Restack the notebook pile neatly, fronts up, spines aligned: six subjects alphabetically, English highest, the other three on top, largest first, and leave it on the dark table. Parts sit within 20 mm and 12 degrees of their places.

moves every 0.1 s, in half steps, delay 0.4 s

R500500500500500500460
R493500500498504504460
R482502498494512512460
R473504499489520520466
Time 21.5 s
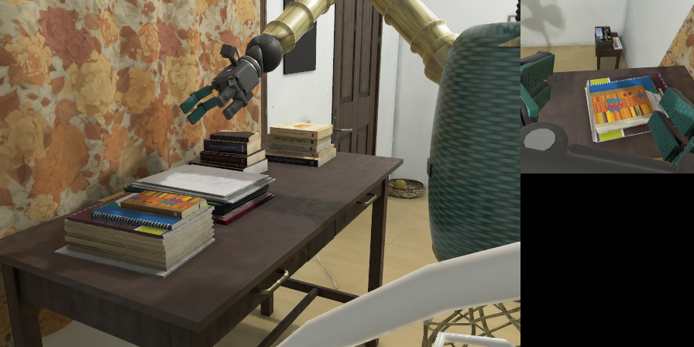C515 R472534502445549432431519570112e573450622

R467504501488524525500
R465504502488524525500
R464504501487524524500
R462504502486526525500e447584515
R461506503486528525500
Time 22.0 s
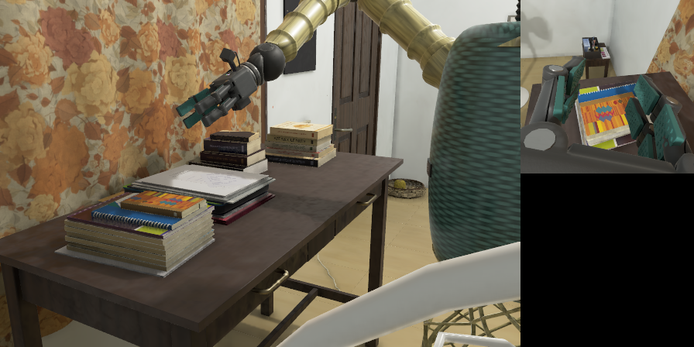C515 R466535503431537438438515577060e567463629

R458508500487530524500
R454510500488532521500
R451514500490532517500
R445516502489534512500
R442520501491536504500
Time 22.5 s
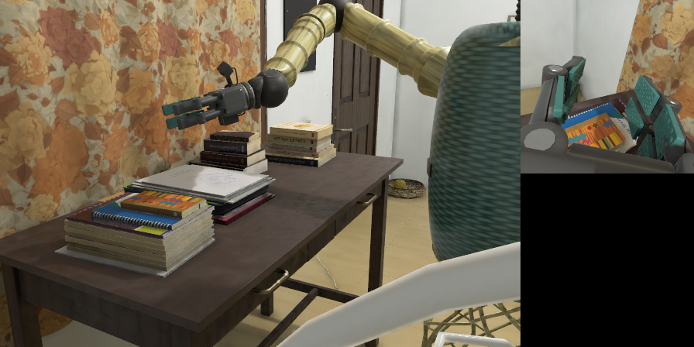C515 R455536503412514455456513589060e552483631

R440526501492536496500
R441526500495532486500
R447528501497526478500e465484444
R456526499497522471500
R463524499499518467500
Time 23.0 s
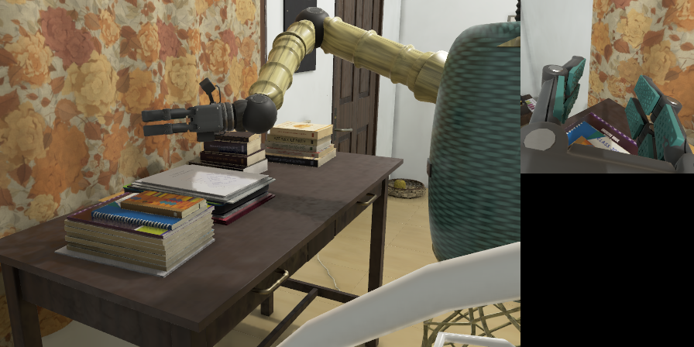C515 R440541504401505483485519597060e535491618

R468522500500514466500
R471522501500510466500
R476520500499510464500
R477520499499510464500
R477520499499508464500
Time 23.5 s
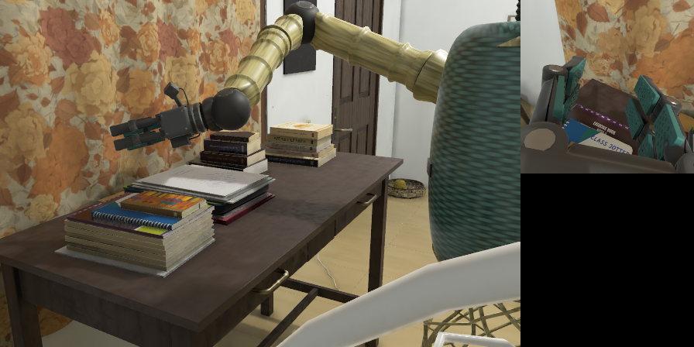C515 R428548505405530502509521597061e529486605

R478520500499508464500
R478518500499510464500
R480518499499510467500
R478518500499510467500
R477520502500510466500
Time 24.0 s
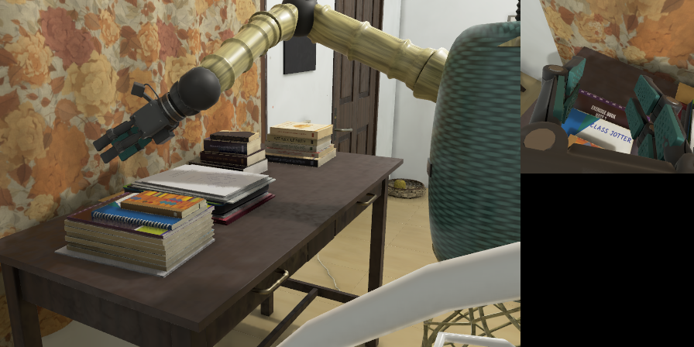C515 R421554505421560510524516596061e526482597

R477522502500510466500
R477526499500512466500
R477540502499510471500
R475562506501508480500
R477568509501504487500
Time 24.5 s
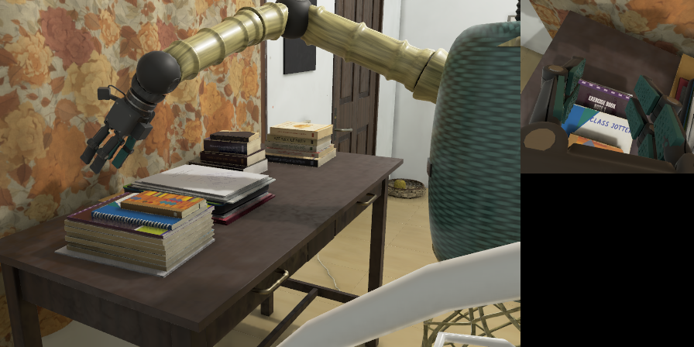C515 R415560505446582516537507593060e520485587

R481560508
R489538505
R497514502
R500502500
hold
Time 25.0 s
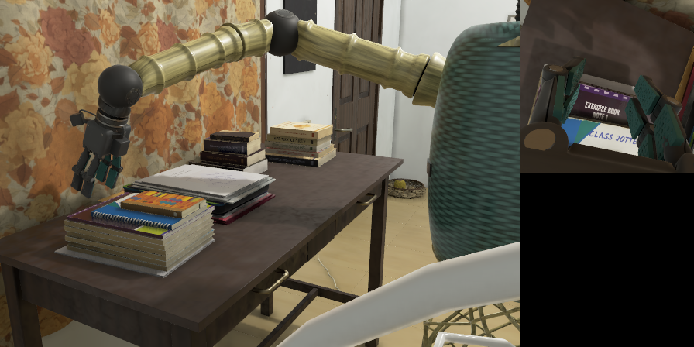C515 R409575507463591518543500590061e513496579

hold
R500502500
R500506500
R500510500
R500512500
R500510500
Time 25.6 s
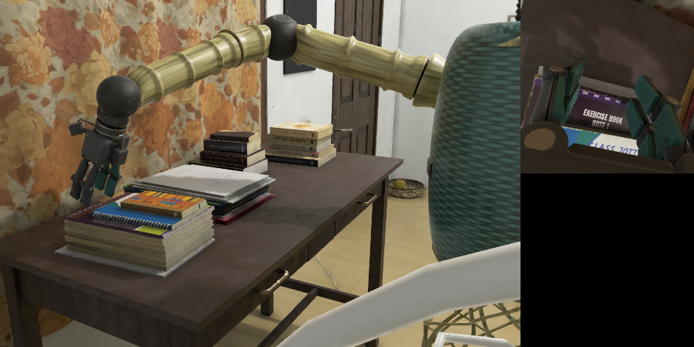C515 R408577507462591518543500590060e513497579

R500500500
hold
R500500500
hold
hold
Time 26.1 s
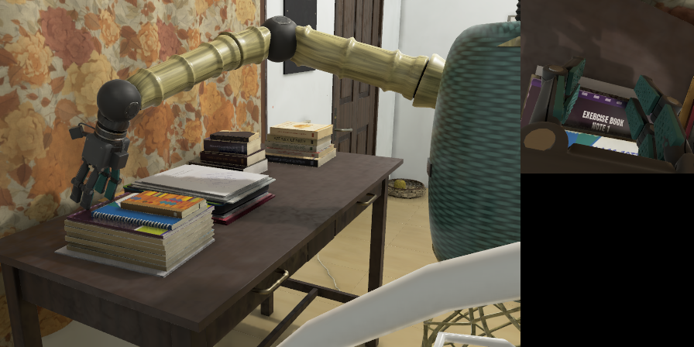C515 R408579507462591518543500590061e513498579

hold
R489496505500502500500
R480494509
R483502507
R496510501
R516508491
R533502484
R544500479
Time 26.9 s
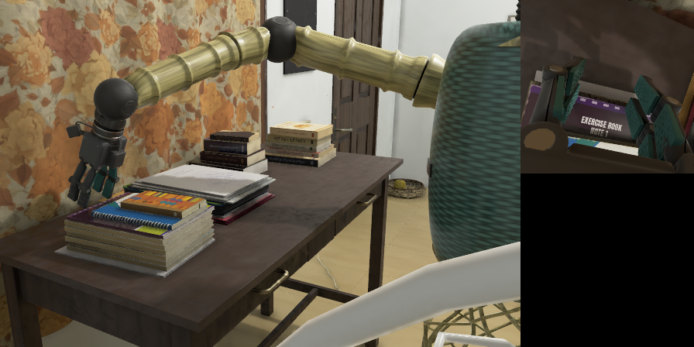C515 R405578508462591518544500590060e512499578

R546500478
R541500479
R530500484
R492496503
R452492522
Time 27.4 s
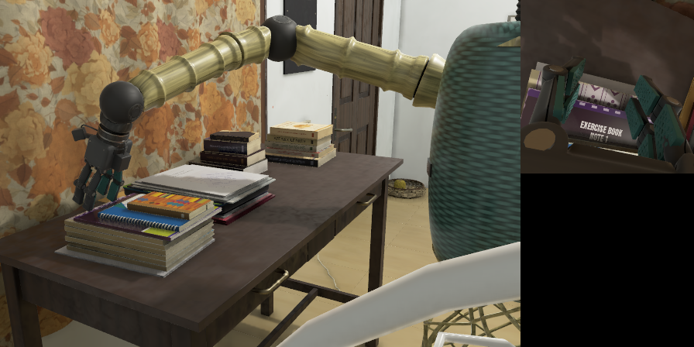C515 R412579505462590519544500590061e513496580

R436496530
R440508530
R453532523
R464554518
R470568513
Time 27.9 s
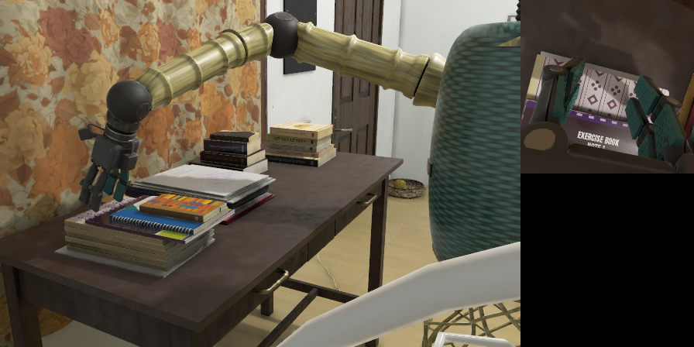C515 R410578506462591518544500590060e513497579

R476566512
R497544502
R519518492
R541502481
R555502474
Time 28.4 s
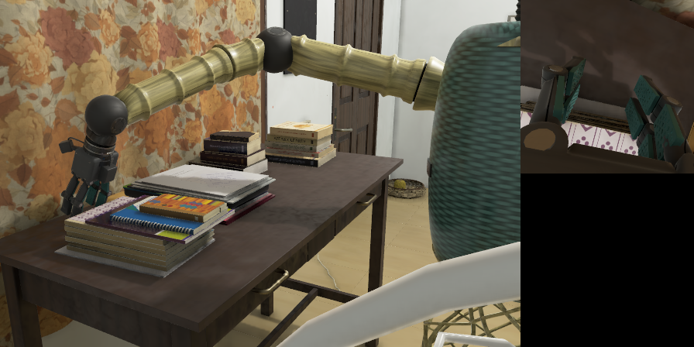C515 R399591511463591518544500590061e509508575

R568502467500502500500
R579502462500504500500
R585502460500506500500
R586502462
R586502462499504498500e506482505
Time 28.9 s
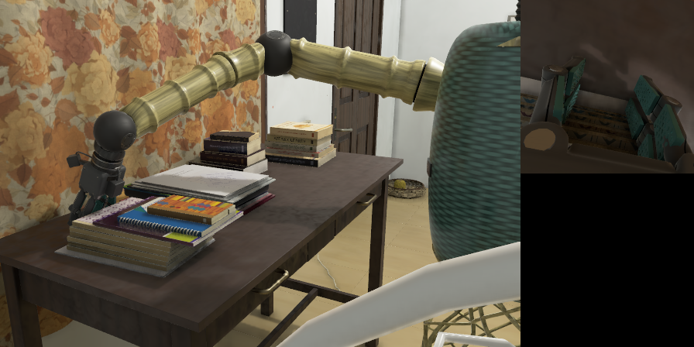C515 R407595508462591519544500590061e510505578

R583502462499506498500e504484499
R572502464e503484493
R562502466500502497500e501488492
R555504471500502497500e500492493
R549502476
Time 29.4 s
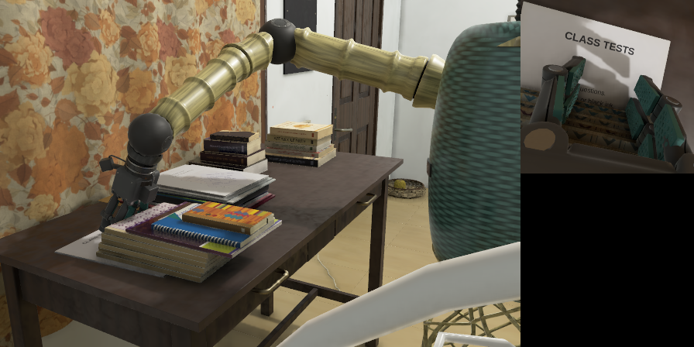C515 R429595498462590520548500588061e513498580

R529482485499502498500
R510456493
R500432500
R502422499
R508420494
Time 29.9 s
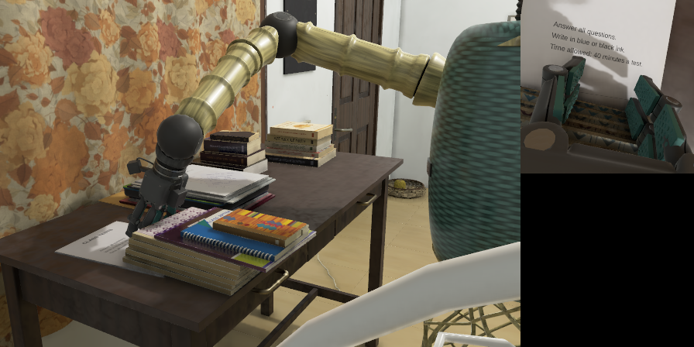C515 R443594491463591521550500587060e514494579

R515424490
R511440492
R508458494
R504480499
R502494499
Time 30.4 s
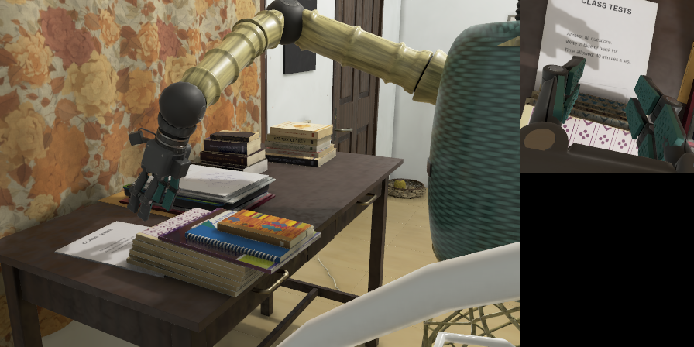C515 R445575490463591521550500587061e518483580

hold
hold
R500500500
B495500498
B485500493
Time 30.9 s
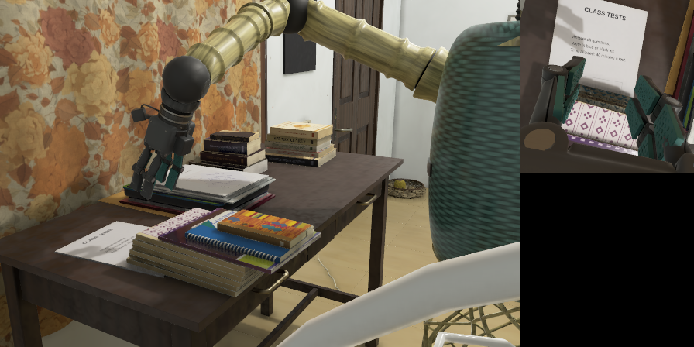C515 R447567489464591521550500587061e520480580

B475500489
B466500484
B457501480
R501500502 B450501476
B443501475
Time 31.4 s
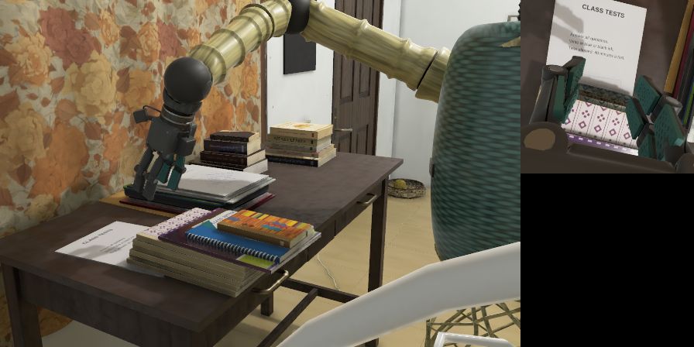C515 R451568491464591521551500586060e527480581

B437502472
R502498499 B434502470
B432502471
R501498499 B433502471
B435502471
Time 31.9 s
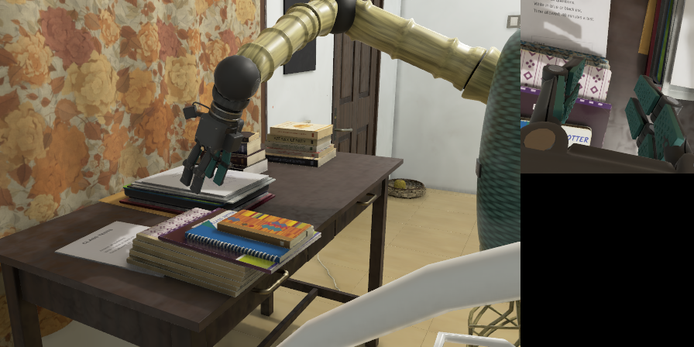C515 R478567499466591524558500581061e564480583

B437502473
B443501475
B450501478
B457501481
R498500499 B466501485
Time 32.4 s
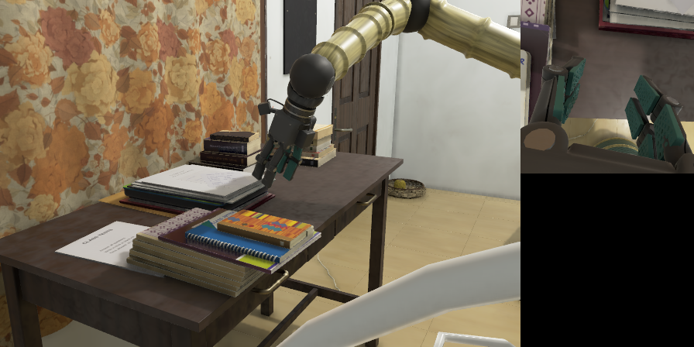C515 R516567508469591528567500574061e611480581

B475500490
B486500495
B494500499
B495500509
B489500522
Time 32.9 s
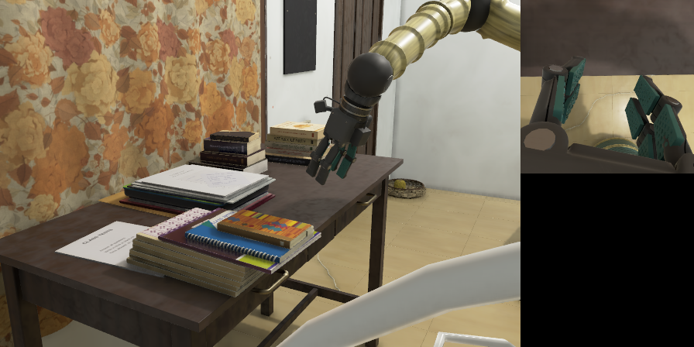C515 R541567511471591530573501569061e638480577

R499498494 B482500536
R501498493 B476499548
B471498559
R500500497 B467498566
B463498570
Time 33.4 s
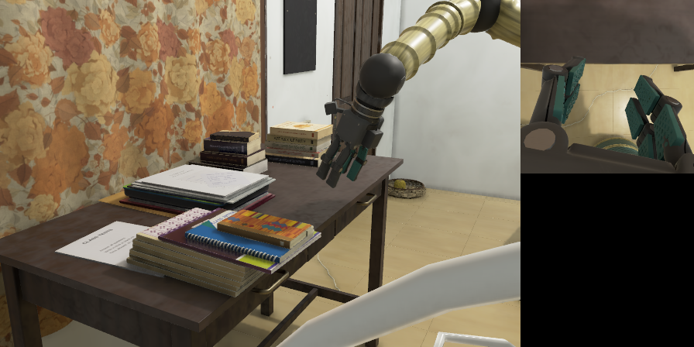C515 R544567500470591529570500572060e636480568

R503498497 B461497574
R503498498501498502500 B461497575
B463498569
R499500503500500500500 B464498565
B469498558
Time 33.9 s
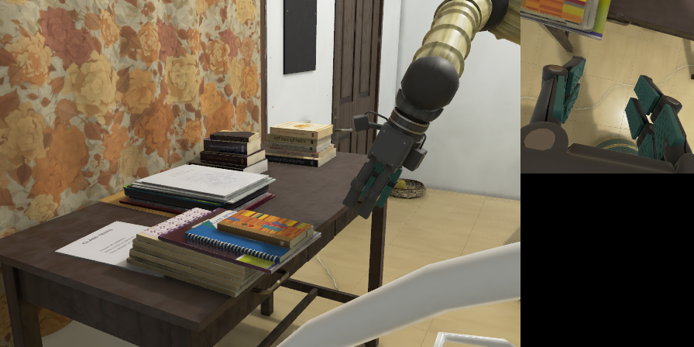C515 R553567448464591521551500586061e626480534

B474499549
R499502503 B480499537
B486499525
R497500503 B493500512
R497502503
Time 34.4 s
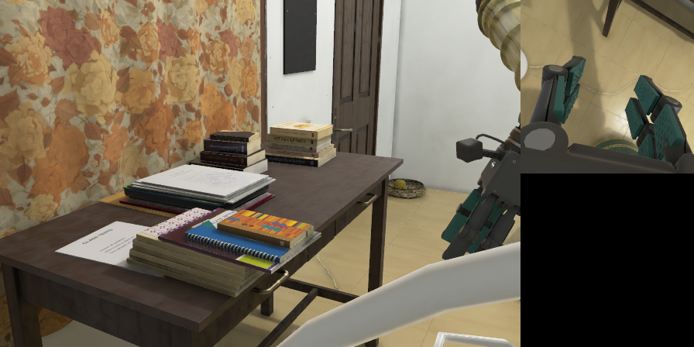C515 R577567398459590512527500596061e625480502

hold
hold
hold
hold
hold
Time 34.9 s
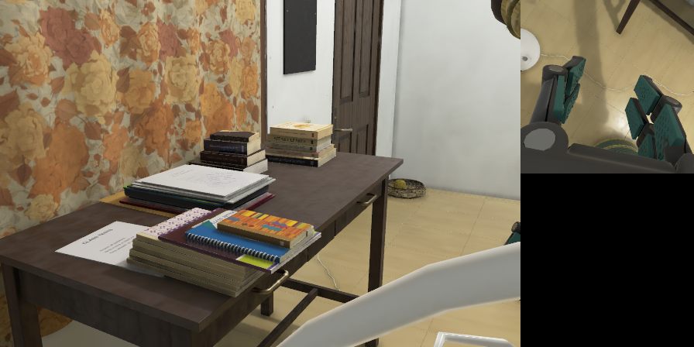C515 R584567388458590509521500598061e626480496

R488504514511496503497
R473508527523490506500
R465512534529488506500
R462512539533488506500
R461510542536486508500
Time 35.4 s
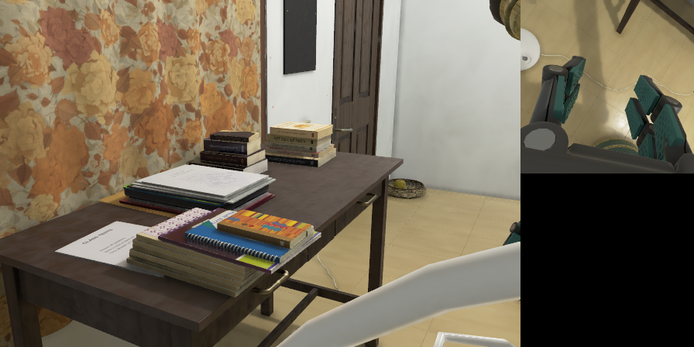C515 R584567388458590510520499598060e627480496

R461512542536486508500
R461512542536488508500
R459512542536486508500
R459512542535486506500
R459512542536486508500
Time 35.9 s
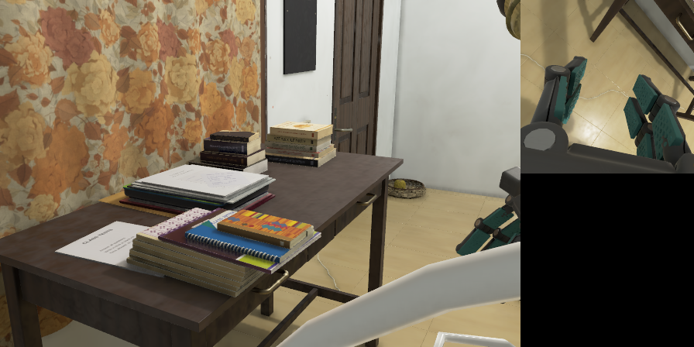C515 R574571399451582530509471595058e628477489

R461512542536486508500
R460510540534486508500
R458510540534486508500
R461512542536486508500
R461512542536486508500
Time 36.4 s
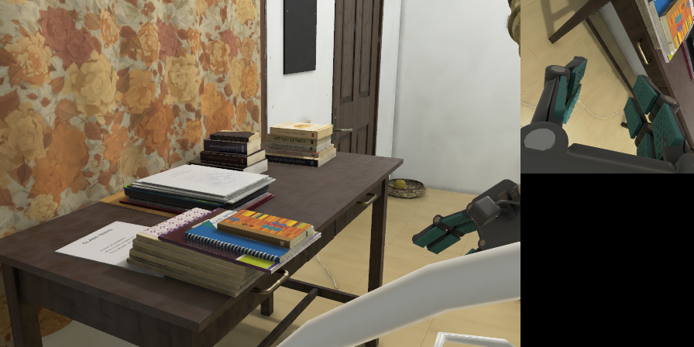C515 R562574410441565548501441581058e629477481

R460510540536486508500
R460512540536486508500
R460512540534486508500
R460512540533486506500
R460512540535486506500
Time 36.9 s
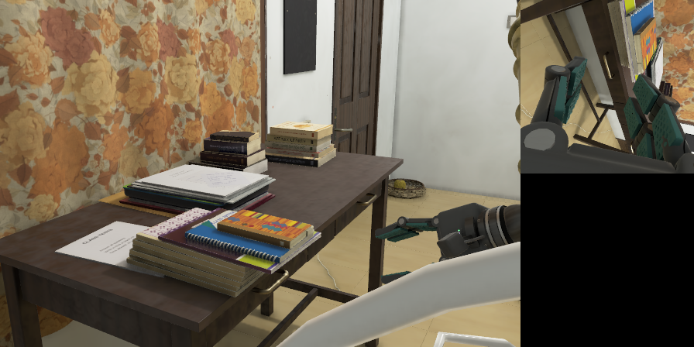C515 R551577422431543558496418557058e629478474

R460512540536484508500
R460514540534484508500
R461512537531486507500
R463512535529488506500
R460508533520492504500
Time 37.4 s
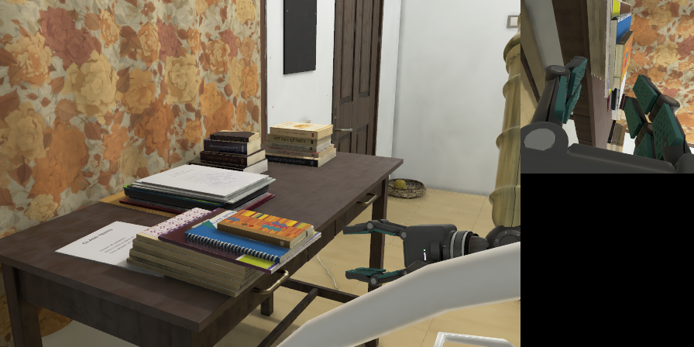C515 R540580433421519559496404526058e628482468

R459504531511496503500
R474502518
hold
hold
hold
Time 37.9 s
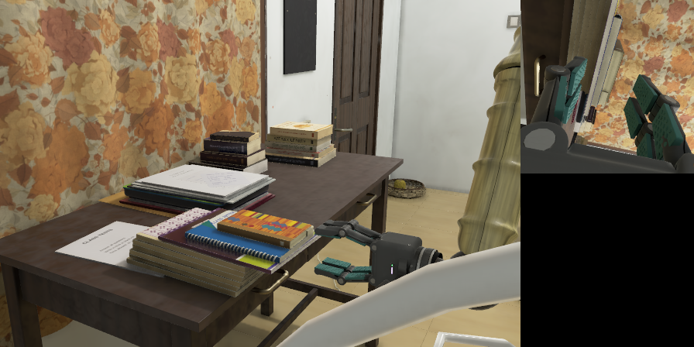C515 R528583443415500553500400501058e627487465

hold
hold
R485500511
R467500521
R460500525
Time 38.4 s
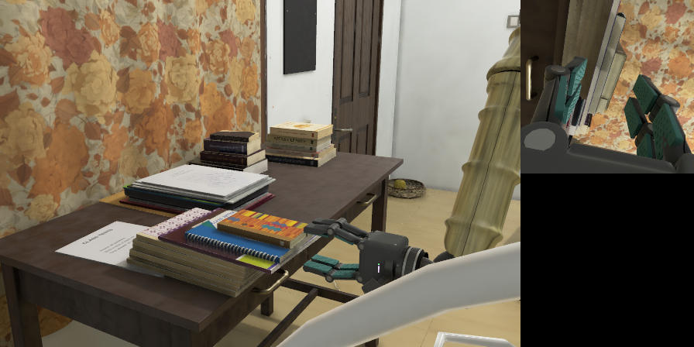C515 R526583445415500552500400500058e626488466

R462500525
R467500521
R472500517
R484498509
hold
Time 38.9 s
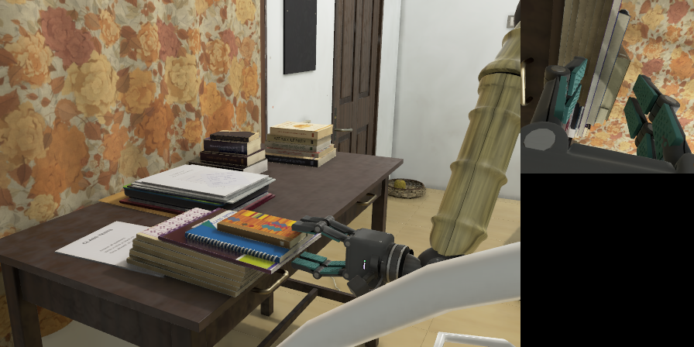C515 R519583449415500553500400500058e625491469

hold
R500500500500500500482
hold
hold
hold
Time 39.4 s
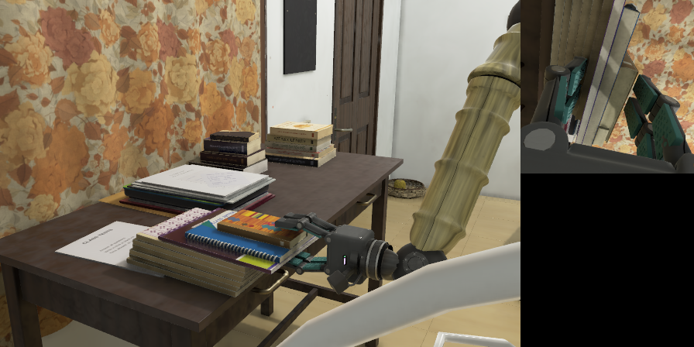C515 R514583452415500552500400500058e624492470

R502498499500500500461
R502494499
R500492500
R500488500
R500482500
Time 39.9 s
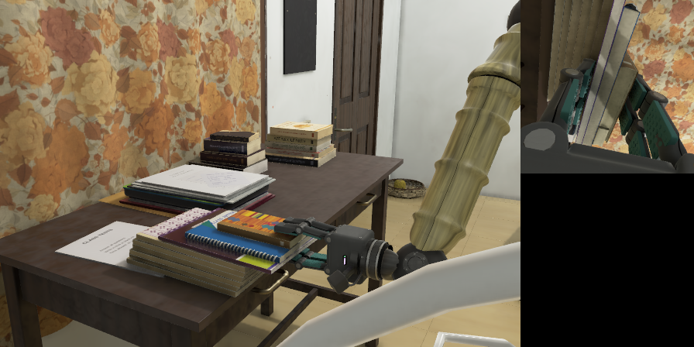C515 R514583452415500552500400500036e624492470

R500472500504500505500
R502472499
R501486497504500505500
hold
hold
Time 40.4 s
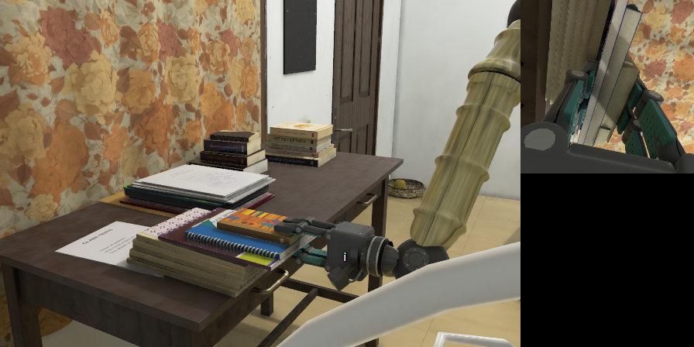C515 R514581452415501553499400501032e625489471

hold
hold
hold
hold
hold
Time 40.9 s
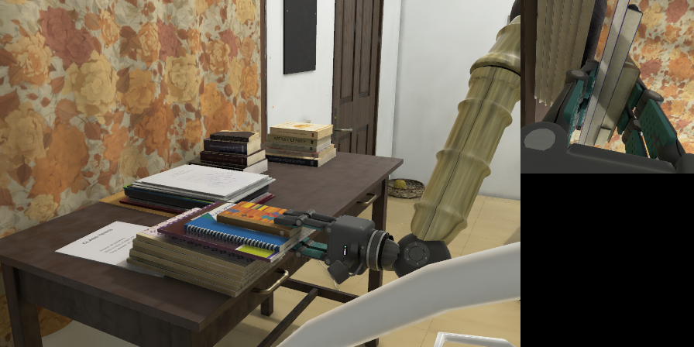C515 R514579452415499552501400499032e625489470

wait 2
R515480529
R531464559501498504500
R543462583501498504500
R546476593
R547488598503500501500
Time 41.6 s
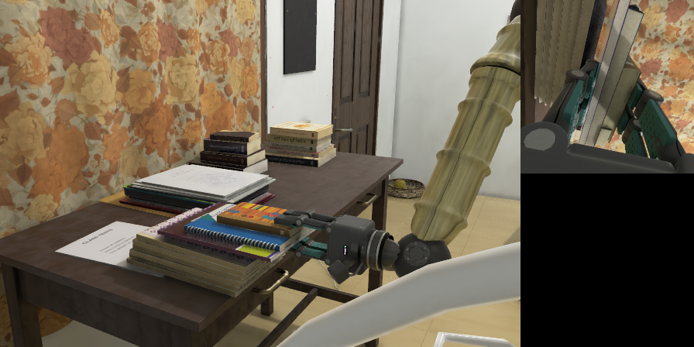C515 R514579452415499552501400499032e626487472

R550496600
R550506600501500504500e509476550
R547522592501498504500
R539546578
R532566563
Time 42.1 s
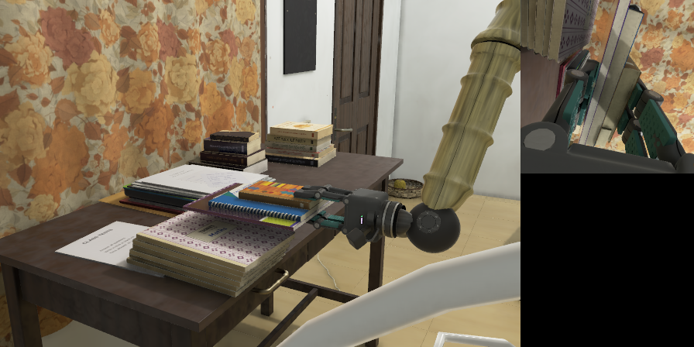C515 R526573476413499550501400499032e630472489

R521578546
R510580532
R498568521
R490548514501500502526
R494524506
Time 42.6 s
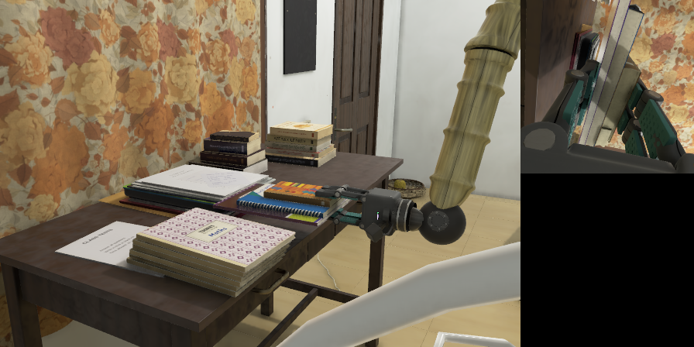C515 R537585497413499549501400499032e627478498

hold
R501500497
hold
hold
hold
